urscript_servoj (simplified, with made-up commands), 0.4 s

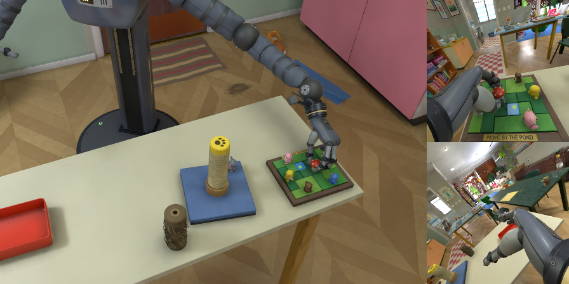R joints 34 29 -19 124 -141 60 -93, 565 -79 331, 31 90 -30, 95 -30 9, 96, tips 15 -12 123, 21 106 124, 4 106 125, -13 107 122, -28 104 102. L joints -4 58 30 53 79 -36 -4, 449 792 49, 49 -10 -87, -61 -75 -25, 25, tips 15 -28 124, 23 -67 125, 6 -68 125, -10 -43 56, -22 -42 51. Torso joints 654. Base. Camera 1342 635 1022, -68 -12 -73, -21 98 4
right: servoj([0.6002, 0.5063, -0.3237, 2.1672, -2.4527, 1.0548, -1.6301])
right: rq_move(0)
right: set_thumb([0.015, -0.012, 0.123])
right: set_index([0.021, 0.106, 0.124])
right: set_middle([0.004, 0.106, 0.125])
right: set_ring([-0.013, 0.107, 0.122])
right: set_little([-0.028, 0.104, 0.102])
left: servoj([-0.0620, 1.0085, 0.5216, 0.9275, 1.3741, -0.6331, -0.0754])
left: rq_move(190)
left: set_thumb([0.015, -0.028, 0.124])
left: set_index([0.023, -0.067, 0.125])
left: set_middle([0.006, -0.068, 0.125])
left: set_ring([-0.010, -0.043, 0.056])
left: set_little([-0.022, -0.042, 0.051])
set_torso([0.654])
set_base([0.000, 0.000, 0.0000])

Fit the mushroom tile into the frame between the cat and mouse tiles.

left: servoj([-0.0629, 1.0079, 0.5213, 0.9278, 1.3732, -0.6330, -0.0748])
left: rq_move(160)
left: set_thumb([0.015, -0.021, 0.124])
left: set_index([0.023, -0.074, 0.125])
left: set_middle([0.006, -0.074, 0.125])
left: set_ring([-0.010, -0.043, 0.057])
left: set_little([-0.021, -0.042, 0.051])
set_base([0.000, 0.000, -0.0002])
